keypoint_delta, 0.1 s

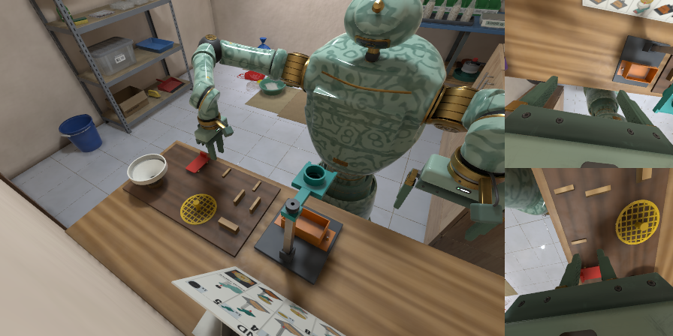R -159 562 613, 0 100 -1, -52 -1 -85, 30. L 315 418 249, 0 100 0, -80 0 60, 110. Base. Camera 719, -5 72 69, 100 7 0

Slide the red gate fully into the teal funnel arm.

R469519541501500501501501502 L500500500500500500500500500 B500500500
